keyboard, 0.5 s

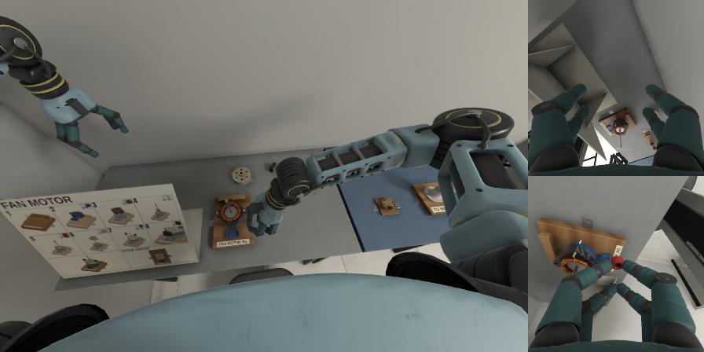R -23 513 160, -39 91 -16, 37 0 -93, 11, tips 18 -12 131, 19 16 131, -19 7 131, -19 -5 131. L -429 343 340, 0 100 0, 41 0 91, 78, tips 19 47 131, 19 -47 131, -19 -47 131, -19 48 131. Base. Head -8 57. Camera 1453, 0 84 54, 100 0 0

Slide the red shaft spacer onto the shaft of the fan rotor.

R> a80 r46 w45 x11 thumb 0 1 -1 index 0 -3 -2 middle 0 -3 -1 ring 0 4 -1
